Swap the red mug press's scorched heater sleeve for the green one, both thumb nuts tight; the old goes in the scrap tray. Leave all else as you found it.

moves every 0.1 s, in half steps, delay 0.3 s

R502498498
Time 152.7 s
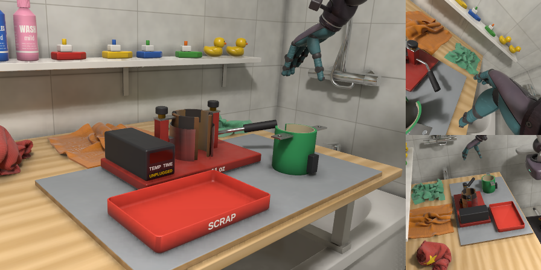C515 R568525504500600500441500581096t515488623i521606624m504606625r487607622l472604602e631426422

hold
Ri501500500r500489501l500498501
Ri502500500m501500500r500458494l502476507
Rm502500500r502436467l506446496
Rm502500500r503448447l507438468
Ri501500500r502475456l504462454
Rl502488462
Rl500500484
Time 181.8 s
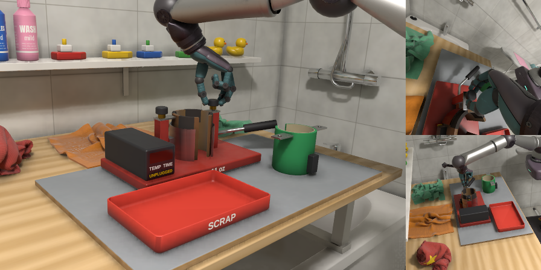C515 R509541484500600500596500529023t515528624i523566625m506565625r490540563l479539557e561479432

R504496500500382502500t500511497r500501497l500500498e563380450
R504496500500370502500
R502498498502366500500
R502498498502366500500t500514497i500495499r499501498l500501499
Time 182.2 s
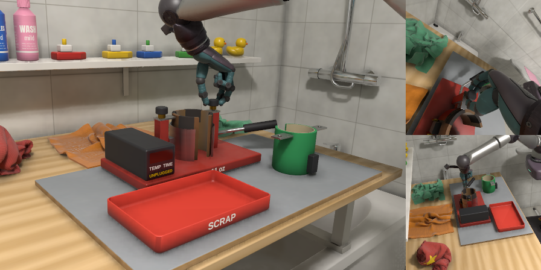C515 R509541484500600499578500563023t516528624i523565625m506565625r490540559l479540554e567463424

R504498498502366502500t500516496i500494499m500493498
R504498498500366502500t500517495m500493497e593434534
R504498498500368502500i499494498r500502499l500501499
R504498498500374502500
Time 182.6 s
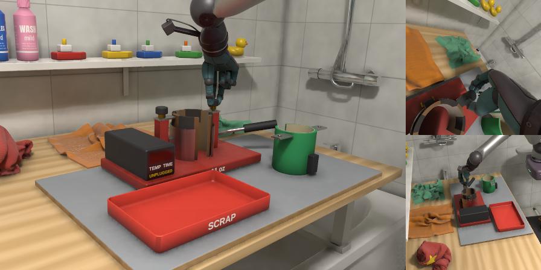C515 R509541484501600500522500597023t516527624i523565625m506564625r490541557l479540552e577450421

R504500498500382502500m500492497
R504500500500388502500
R502500500498392502500
R502498500498390502500e610580679
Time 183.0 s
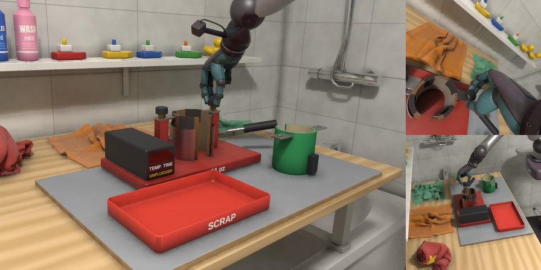C515 R509541484501600500442501582022t516529624i524565625m506565625r490543556l478542551e596440433

R502498500498386502500
R502496502496382502500
R502494502496376502500
R502494502494370502500
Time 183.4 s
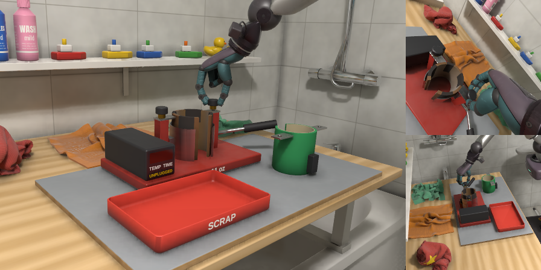C515 R509541484502600501408501539022t515529624i524565625m506565625r490543556l478542551e608445451

R502496502494366502500
R502496502494366502500
R502496502496366502500
R502496500496370500500
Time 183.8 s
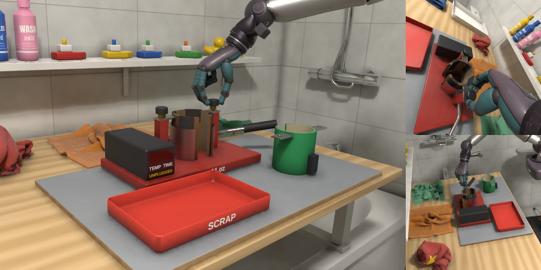C515 R509541484502600502407502462022t515528624i524565625m506565625r490543556l478542551e616474478

R504496500496384500500
R504496498496406498500t499510497i499495499m500495498
R504496498496442498500t499502500i500499500m500499500
R504498498498480498500t500498500i500501500m500501500
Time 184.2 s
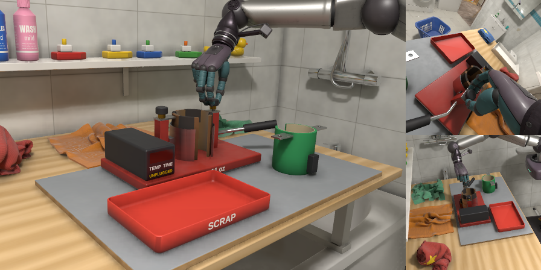C515 R509541484500600502451501413022t517528624i524565625m507565625r490543556l478542551e602487478

R506498500498524498500t499496500i500503500m500503500e528500519
R506498500500562498500t499495500i500505500m500507500r500499501l500500501
R506498500500594500500t498495500i500506500r500498504l500499504
R506496498500614500500i500503500m500504500l500499503
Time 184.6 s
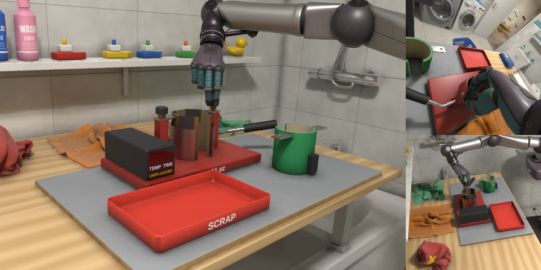C515 R509541484499600500488500401025t517526624i524567625m507566626r490543556l478542551e588492472

R506498496498626502500t499499500r500499506l501498505e637428531
R506498496498632502500l500500503
R504500498498634502500r500500502l500500503
R504500498498634502500r500500502l500500502
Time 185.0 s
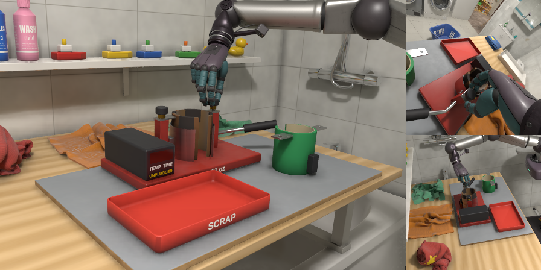C515 R509541485500600502448502414036t516522624i524572625m507572626r490541559l478541554e602487479

R504502498498630502500r500500502
R504502498498628504500
R504500500500620504500r500500502l501500501
R504494502502614504500
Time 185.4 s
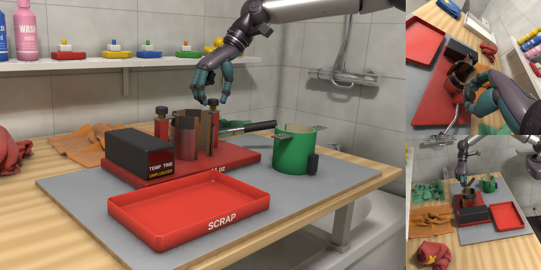C515 R509541484502600501404502472036t516522624i524572625m507572626r490541563l478540557e618469476

R502490504502610502500r500499501e398426330
R502488504502610502500l500499501e400458344
R500488504502614502500e405484366
R500488504504620502500e405508388
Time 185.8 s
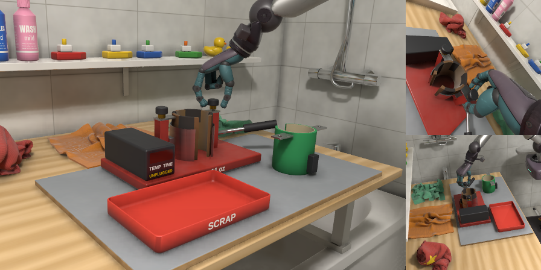C515 R509542483502600499408502539036t516522624i524572625m507572626r490541565l479540559e608446452

R500490504504622502500t499505500i499496500m500494500e410526416
R500492502504614500500
R500494500504594500500i500496500m500494500
R502496500502560498500t500504500i500496500m500495500
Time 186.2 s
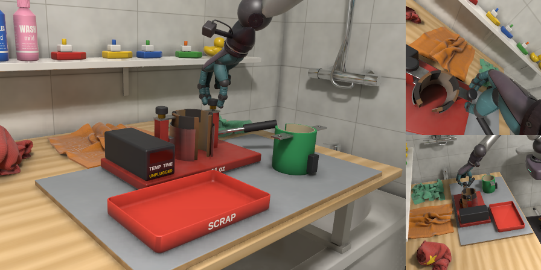C515 R509541483501600498449502586036t516522624i524572625m507572626r490540566l478539560e593441430

R502498498502520500500t500501500i500496500
R504498500500478500500t501501500i499500500m500498499
R502498498500440500500t501507498i500499499m499496498r500500499l501500499
R504498498500408500500t501513497i499496499m499494497r500500497l501500497
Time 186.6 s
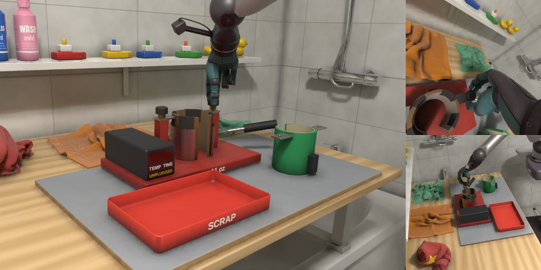C515 R509541484500600500502500600026t514526624i524567625m507566626r490540566l478539560e582446422

R504498498500388500500t501514496i500494498m500493497
R504498500500382500500t500510498i500496499m500495498r500500497l501500497
R502498500500384502500t499512497i499494499m500493498r500500497l501500497
R502498498500388502500t499513496i499493498m500492497e601518640
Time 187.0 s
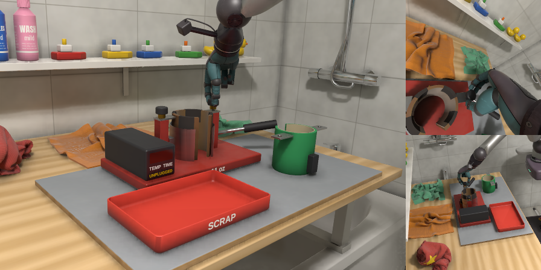C515 R509541484500600499478501598023t516528624i523566625m506565625r490540565l479539559e586443424

R502498498500392502500t499515496i499492498m500491497r500500497l500500498
R502498498500392502500r500500497l500500498
R502496498498386502500
R502496500496380504500t501515496r500501498l500501498
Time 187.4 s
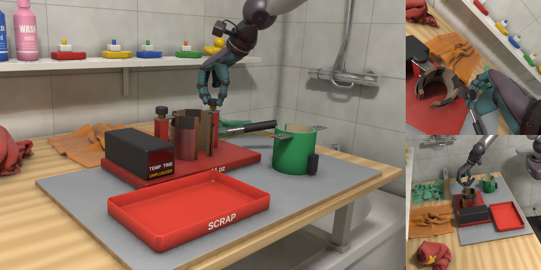C515 R509541484502600500418501557022t515529624i524566625m506565625r490540561l479539555e605443446

R502494502496374504500
R504494502496370504500
R504496502496368502500i499494499r499501499l500501499e456652567
R504496500496368502500
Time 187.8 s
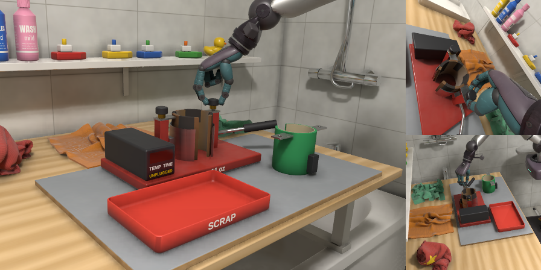C515 R509541484502600501400502496022t514528624i524565625m506564625r491540558l479540552e618463472

R502496500496368500500
R502496498498372500500i499493498r500502499l500501499
R502498498498384500500
R504496498498406498500t499510497i499495498m500494498r500501500
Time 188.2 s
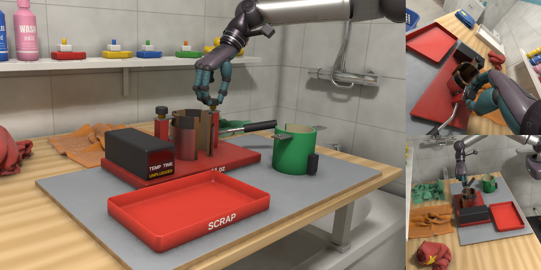C515 R509541484500600501423501437022t515528624i524565625m506564625r490541557l478541551e613480480

R504496498498442498500t499502500i500499500m500499500r500499501l500499501
R504496498500480498500t500498500i500501500m500501500
R506496498500524498500t499496500i500503500m500504500
R506498498500562498500t499493500i500506500m500507500r500499501e583480546
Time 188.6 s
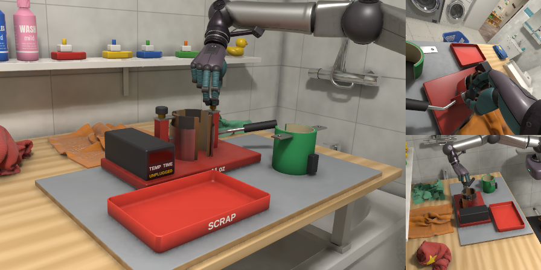C515 R509541484499600500483500401022t517529624i524566625m506565626r490542556l478542551e587493472

R506498500500596498500m500507499r500499504l501498502
R506498498500620500500t499497500i500503500m500504499l501499505
R504496496498634500500
R506498494498640502500r500501504l500500503
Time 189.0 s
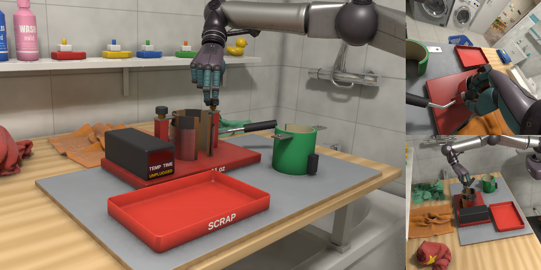C515 R509541484500600500476500403030t516524624i524570625m506569626r490541557l478541552e591491474

R504500496498642502500l500500502e585370464
R504502496500640502500r500501503
R504502496500636502500r500500502l500500502
R504502496500628502500t500505500i500495500m500496500r500499502l501500502
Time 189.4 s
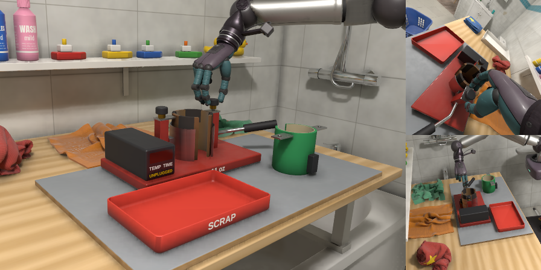C515 R509540484501600501419502442036t515521624i524572625m506573625r490541562l478539556e613479480

R504496500500616504500m500494500
R504492502502600504500t500505500i500495500m500496500
R502488504502570504500t500504500i500495500m500496500
R502488504t500504500i500496500m500501500
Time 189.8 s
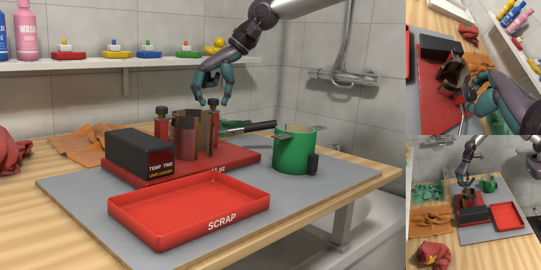C515 R509542483502600499403502523032t515524624i524570625m506571625r490541565l479539559e611448457

Rt500501500i499499500m500499500
Rt500508498i499497499m500496499r500500498l500500499
Rt501514496i499494498m500493498r500500497l500500497
Rt500512496i499494498m500495498
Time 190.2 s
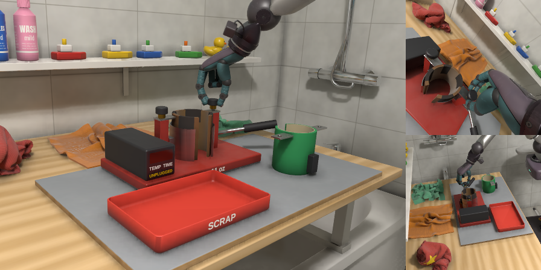C515 R509541484500600499418501557025t515527625i524566626m506568625r490540566l479539559e603442444

R502498500502488500500t500513496i499493498m500495498r500500497l501500497
R502498500500462500500t500515496m499494498r500500497l501501498
R502500500500434500500i499493498l501501498e569556614
R502498500498408500500t501516496i499491498m500493498r500500497l500500498
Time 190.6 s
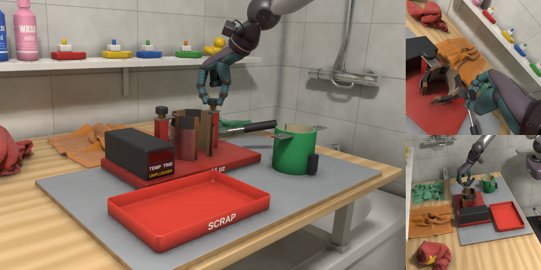C515 R509541484500600500419501558022t516528624i524565625m506566625r490540563l479539557e603441443

R502496500498392502500t501516495l500500498
R502494502498378502500
R504494502498370504500r500501498l500501498
R504494502498366504500
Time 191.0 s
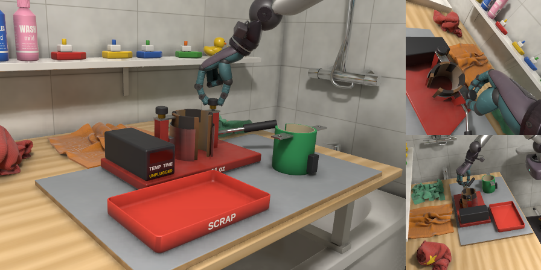C515 R509541484502600500405502531022t515529624i524565625m506566624r490540560l479540554e611448457

R502494502498364504500
R502494500498362502500r499501499l500501499
R502492500498366500500
R502490498498380500500
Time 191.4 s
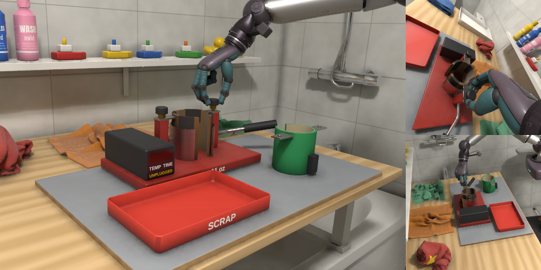C515 R509541484501600501411501454022t516528624i524565626m506565625r491541558l479541552e615478480

R502490498498402500500t498516495r500501499
R504492496498436500500
R504496494498466498500
hold
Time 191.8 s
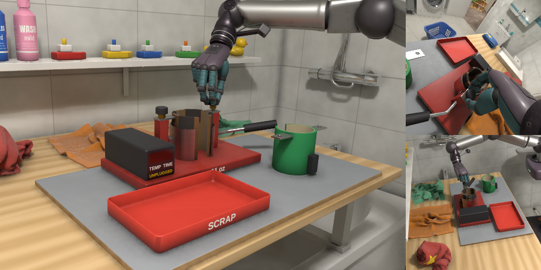C515 R509540485500600501458500409022t517529624i525565626m506566625r490542557l478542551e599489478

hold
hold
R502496498t502515496i498491497r500501499
R502478496
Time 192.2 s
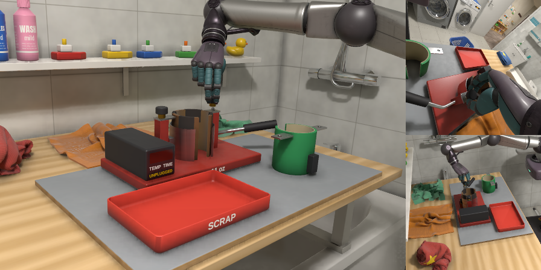C515 R509539484500600499484499401021t514529624i524565626m507567625r490542556l478542551e588492472

R496462490502502500500
R481460466502516500500
R463470439500536500500e526476509
R444484413500564500500e553466521
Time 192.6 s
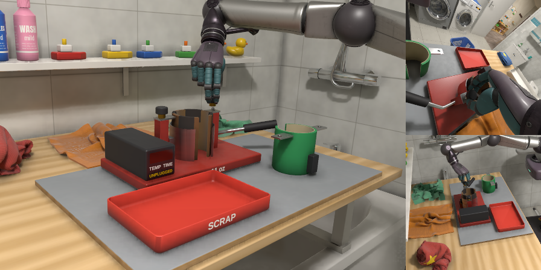C515 R509539484500600499485499401022t514529624i524565625m506566625r490543556l478542551e587492472

R434490400500590502500e565452524
R427494388500606502500
R425496384498614502500t503516496
R425498382498616504500
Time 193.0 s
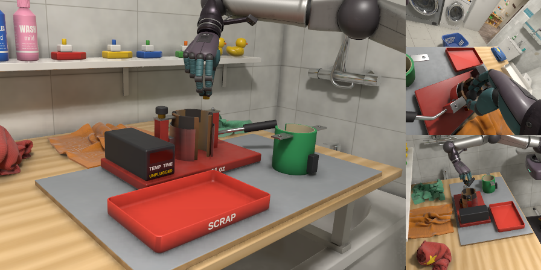C515 R502534474501600501463501407022t514529624i524564625m506566625r490543556l478542551e593485473

R425500384500618504500
R429500388500614504500
R433500396500612504500e440378345
R446508415500610504500
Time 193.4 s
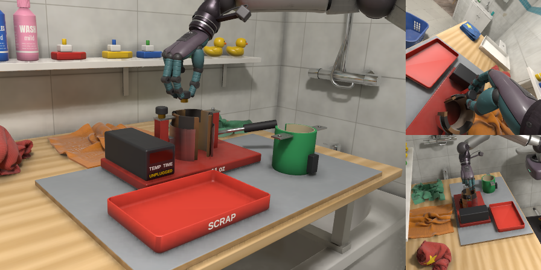C515 R490533458502600501419502441022t515529624i524565625m506566625r490543556l478542551e598474471

R461520441500610504500
R477540467502606504500
R490562486502600504500
R496566496504576504500
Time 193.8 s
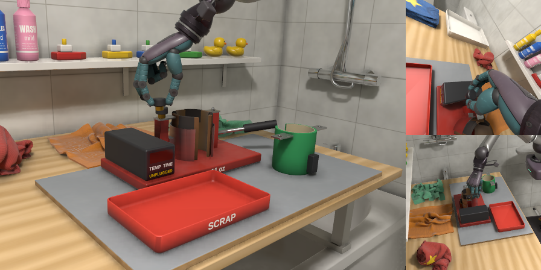C515 R479535441502600500400502501022t515529624i524565625m506566625r490543556l478542551e590454449

R500556502504548504500
R502536502502524502500
R504524500
R504516500
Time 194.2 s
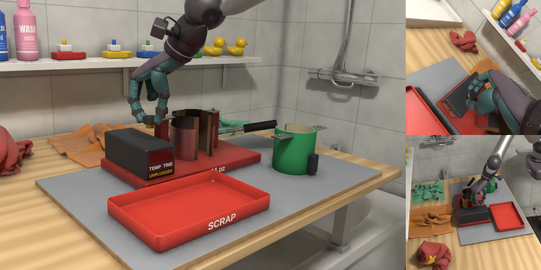C515 R476545436501600499418501557022t515529624i524565625m506566625r490543556l478542551e577450422

R502510500t502514496i499492498
Rt501506498i499497499m500497499
Rt500499500i500501500m500501500
Rt500498500i500503500m500503500
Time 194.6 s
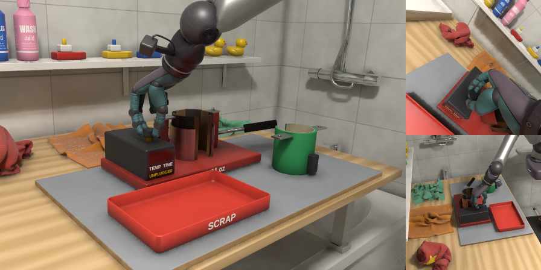C515 R476550437500600499422501562022t515529624i524565625m506566625r490543556l478542551e575451420

Rt500496500i500505500m500505500
Rt500494500i500507500m500507500r500499502l500499502
Rm500504500r500498506l500498505
Ri500502500r500499505l500499504
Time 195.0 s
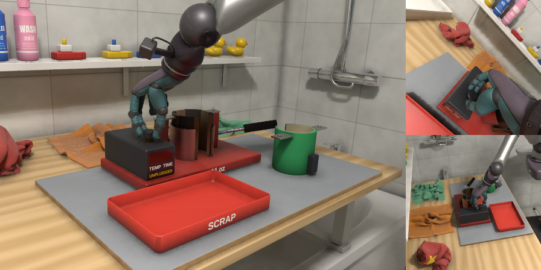C515 R476550437500600500422500562025t515527624i524566625m506567625r490543556l478542551e575452420

Rt500499500r500499503l500499502
Rm500499500r500498504l500500502
hold
hold
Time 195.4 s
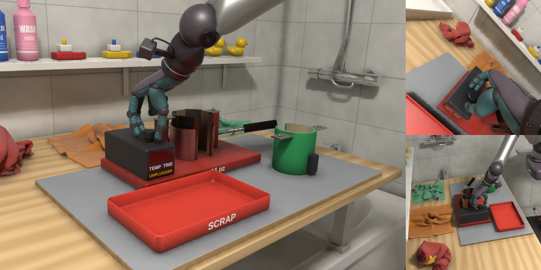C515 R476550437500600500422501562037t515521624i524573625m506573625r490541560l478540555e575452420

R504486500t500497500i500503500m500503500r500500502l501500502
R504472500
R504442500r500501501
R502418500r500501501l500500501
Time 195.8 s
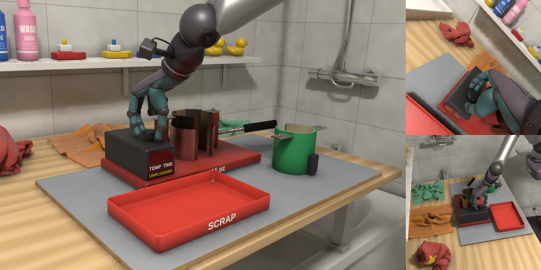C515 R476550437500600500422501562036t515521624i524572625m506572625r490539564l478540557e575452420

R502412502500502500500
R504424508500508500500l500499501e520482506
R509450536500532500500e504494498
R514472568500558500500e486508490
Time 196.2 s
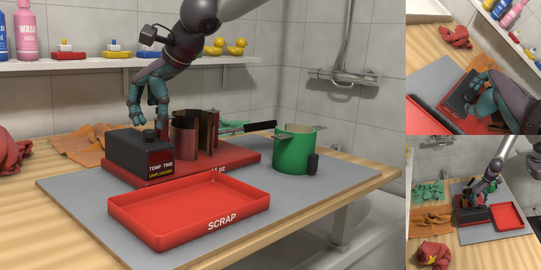C515 R476543437500600500422500562042t515519624i524575625m507575625r490540566l479540558e578449420

R520486598500586500500e468526487
R523492609502604500500e450546487
R520506592502614500500
R513520560502618500500
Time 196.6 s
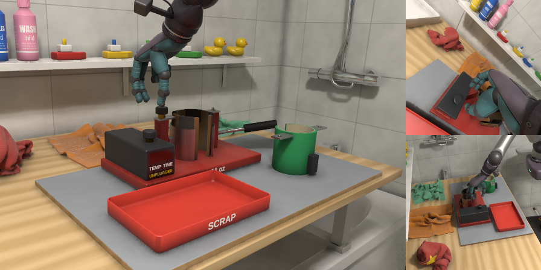C515 R477533444500600499436501577042t515518624i524575625m506575625r490540566l479539559e578448420

R507522530502616500500
R504514510502612500500
R504506500502590500500
R506502496500564498500
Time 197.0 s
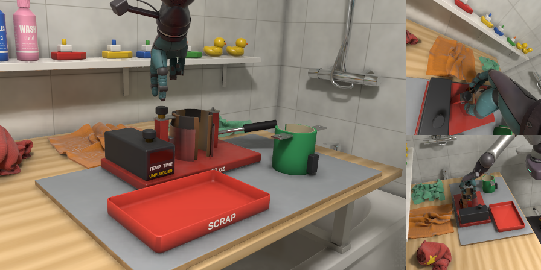C515 R479534458500600499495501600042t515518624i524575625m506575625r490540566l479539559e567461417

R506500496500536498500
hold
hold
hold
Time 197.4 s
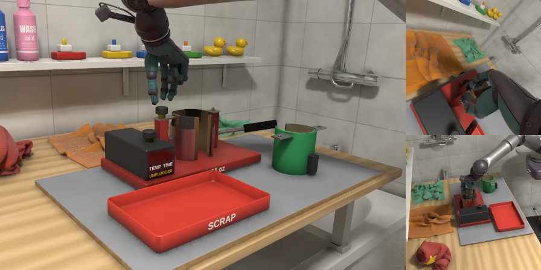C515 R479536459500600500540500591042t515518624i524575625m506575625r490540566l479539559e558475416

hold
hold
hold
R504502500
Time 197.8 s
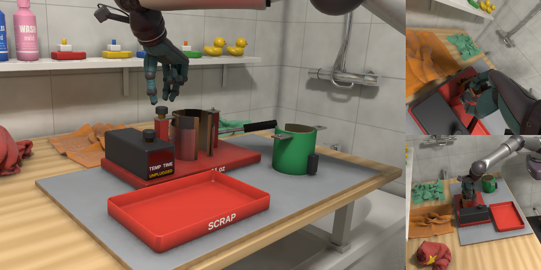C515 R479536458501600500547500588042t515518624i524575625m506575625r490540566l479539559e556479416

R504508500t500506500i499494500m500494500
R504522498t500512500i499488500m500488500
R502532498t500503500i500497500m500497500
R502532498t501506499i500497499m500498499r500500499
R504524498t500503500i500497500m500496500r499500500
R504512498500498502500t500503500m500496500
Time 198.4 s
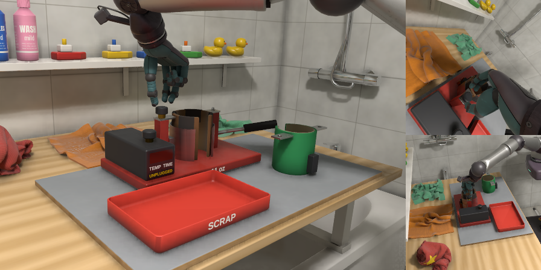C515 R479537458501600500547500588032t515523624i524570626m507570625r490540566l479539559e556479416

R504504500500494502500t500497500m500499500
R504500500500470500500t500505499i500499499m500499499r500500499
R502500500500444500500t501513497i499496498m500496498r501500497l501501498
R504498498500412500500t501517495i499494497m499493497e562388509
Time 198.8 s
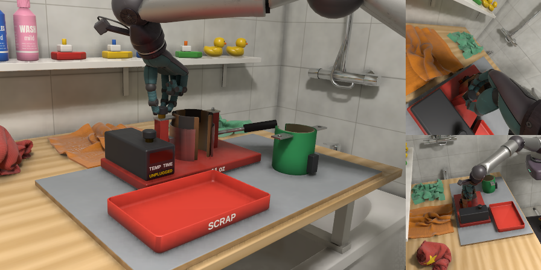C515 R479542458500600500547500588025t515527624i524566626m507566625r490540566l479539559e556480416

R506496500500388502500t501515496i499493498r500500497l501501497
R506496500500374502500t501515496i499492498m500492498r500500497
R506496500500368500500l500500498
R506496500500366500500t499516495i499493498r500500497l500500498
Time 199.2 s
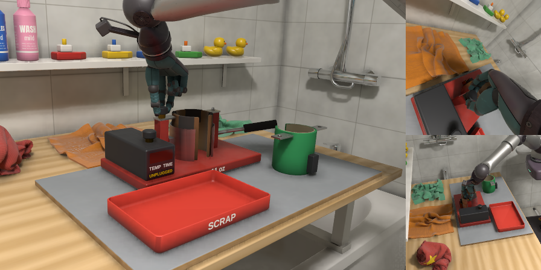C515 R479542458500600500522500597022t516528624i523565625m506566624r490540564l479540558e561469416

R504498500500366500500l500500498
R504498500500370502500e575488622
R504498500500376502500r500501497l500501498
R504498500500380502500
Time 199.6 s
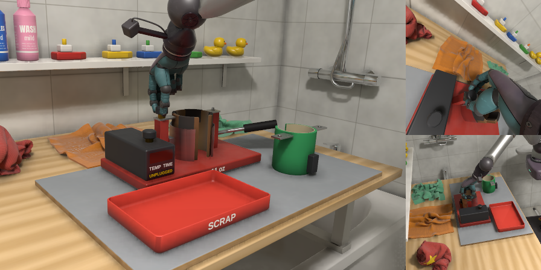C515 R479542458501600499452501588022t517528624i523564625m506565625r490540561l479540555e575453423

R504498502498382502500
R502496502498382502500t499515496r499501499l500501498
R502494504496378502500
R502494504496374502500e490662596
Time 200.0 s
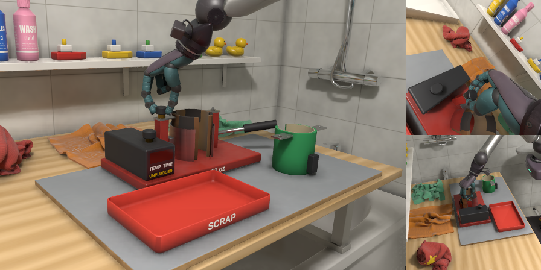C515 R480542458502600501406502534022t516529624i523565625m506566625r490541558l479541553e586453444

R502494506496370502500i499494498r500501499
R502496506496374502500
R502496504496386502500t499517495i500495499r500501499
R502496502496410502500t498511497i500497499m500497498
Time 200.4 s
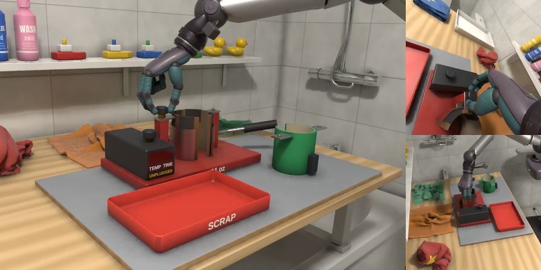C515 R480542458502600502406502466022t515527624i523563624m506565625r490542557l478542551e591473466

R502496502496446500500t498502500i500499500m500499500r500500501
R502496502496484500500t498498500i499501500m500502500
R504496502498528500500t498496500i499503500m500504500r500499500
R506498502500564498500t498495500i499506500m500507500r500499501l500499501
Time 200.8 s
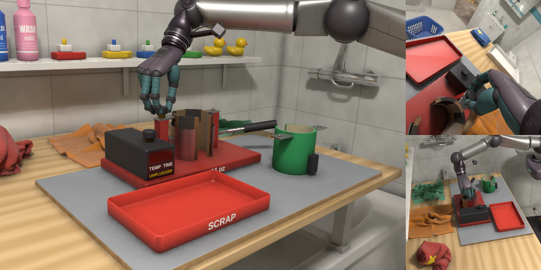C515 R479542458500600501446501416022t518527624i524564625m507565625r490543556l478542551e578492464

R506498500500598498500t498495499i500507500r500498503
R506498498500618500500t499497499i500504500r500499507l501498505e593404534
R506500496498626502500t499500500l501499504
R506502496498628502500r500499504
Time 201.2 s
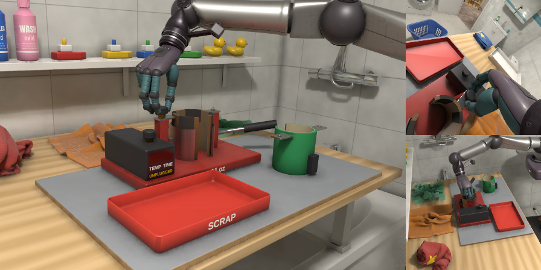C515 R479542459500600501442500418030t516523625i523568625m507569625r490542557l478542551e579491464

R506502498498624502500r500500502l501498503
R504500500500620502500r500500502l501499503
R504496502500618502500r500500502
R502492504502618502500
